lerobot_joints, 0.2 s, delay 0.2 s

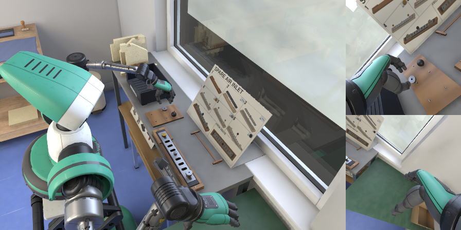R joints -56 82 119 103 96 -107 6, 329 -498 333, 0 0 -100, 100 0 0, 96, tips 15 -12 123, 21 106 124, 4 106 125, -13 107 122, -28 104 102. L joints 108 77 -98 116 71 -58 35, 525 288 70, 1 1 -100, -99 16 -1, 36, tips 16 -21 124, 24 -72 125, 6 -72 125, -10 -40 66, -21 -39 60. Torso joints 218. Base. Camera 123 -771 981, 29 69 -67, 92 -39 0
{"right_j1.pos": -55.6, "right_j2.pos": 81.7, "right_j3.pos": 119.3, "right_j4.pos": 102.7, "right_j5.pos": 95.7, "right_j6.pos": -107.1, "right_j7.pos": 5.6, "right_grip.pos": 100, "right_thumb_x.pos": 14.9, "right_thumb_y.pos": -12.0, "right_thumb_z.pos": 123.1, "right_index_x.pos": 21.1, "right_index_y.pos": 105.6, "right_index_z.pos": 124.2, "right_middle_x.pos": 3.9, "right_middle_y.pos": 106.3, "right_middle_z.pos": 125.3, "right_ring_x.pos": -12.6, "right_ring_y.pos": 106.7, "right_ring_z.pos": 121.6, "right_little_x.pos": -28.2, "right_little_y.pos": 104.3, "right_little_z.pos": 102.2, "left_j1.pos": 107.5, "left_j2.pos": 77.3, "left_j3.pos": -97.6, "left_j4.pos": 116.1, "left_j5.pos": 70.8, "left_j6.pos": -58.1, "left_j7.pos": 35.2, "left_grip.pos": 38, "left_thumb_x.pos": 15.6, "left_thumb_y.pos": -21.1, "left_thumb_z.pos": 123.9, "left_index_x.pos": 23.8, "left_index_y.pos": -72.2, "left_index_z.pos": 125.3, "left_middle_x.pos": 6.1, "left_middle_y.pos": -72.2, "left_middle_z.pos": 124.9, "left_ring_x.pos": -9.8, "left_ring_y.pos": -40.3, "left_ring_z.pos": 66.2, "left_little_x.pos": -21.1, "left_little_y.pos": -39.0, "left_little_z.pos": 59.7, "t1.pos": 218.3, "forward.pos": 0.0, "left.pos": 0.0, "turn_left.pos": 0.0}

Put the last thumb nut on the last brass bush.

{"right_j1.pos": -55.6, "right_j2.pos": 81.6, "right_j3.pos": 119.3, "right_j4.pos": 102.7, "right_j5.pos": 95.7, "right_j6.pos": -107.1, "right_j7.pos": 5.6, "right_grip.pos": 100, "right_thumb_x.pos": 14.9, "right_thumb_y.pos": -12.0, "right_thumb_z.pos": 123.1, "right_index_x.pos": 21.1, "right_index_y.pos": 105.6, "right_index_z.pos": 124.3, "right_middle_x.pos": 3.9, "right_middle_y.pos": 106.3, "right_middle_z.pos": 125.3, "right_ring_x.pos": -12.6, "right_ring_y.pos": 106.7, "right_ring_z.pos": 121.6, "right_little_x.pos": -28.2, "right_little_y.pos": 104.3, "right_little_z.pos": 102.2, "left_j1.pos": 103.0, "left_j2.pos": 77.8, "left_j3.pos": -99.5, "left_j4.pos": 116.8, "left_j5.pos": 65.8, "left_j6.pos": -53.5, "left_j7.pos": 38.5, "left_grip.pos": 31, "left_thumb_x.pos": 14.6, "left_thumb_y.pos": -25.1, "left_thumb_z.pos": 123.9, "left_index_x.pos": 23.8, "left_index_y.pos": -67.2, "left_index_z.pos": 125.3, "left_middle_x.pos": 6.1, "left_middle_y.pos": -68.2, "left_middle_z.pos": 124.9, "left_ring_x.pos": -9.9, "left_ring_y.pos": -40.5, "left_ring_z.pos": 66.2, "left_little_x.pos": -20.8, "left_little_y.pos": -38.9, "left_little_z.pos": 59.7, "t1.pos": 218.3, "forward.pos": 0.0, "left.pos": 0.0, "turn_left.pos": 0.0}
